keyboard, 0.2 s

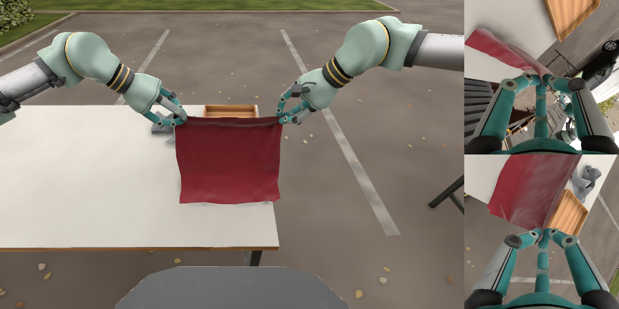R 137 338 476, -49 84 24, -1 -28 96, 0, tips 0 -7 148, 7 5 149, -5 6 148. L -133 339 475, 63 75 20, 2 -27 96, 0, tips 0 10 145, 7 -5 144, -4 -4 144. Base. Head 0 45. Camera 1397, 0 71 70, 100 0 0

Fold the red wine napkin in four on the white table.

R> d1 f12 w7 i1 z7 L> f13 w7 i1 x1
